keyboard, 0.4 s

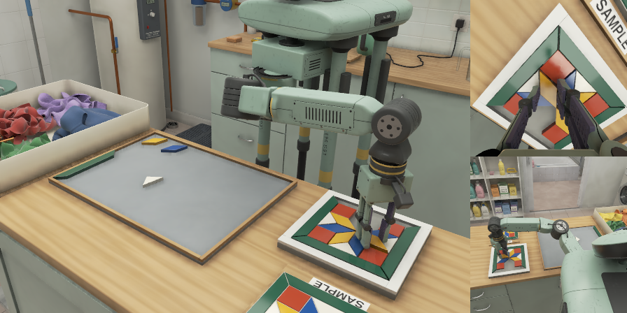R 285 529 694, 0 100 0, -99 0 -15, 30. Base. Camera 576, 1 46 89, 100 -1 0

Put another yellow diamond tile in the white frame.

> d1 f1 s1 z10
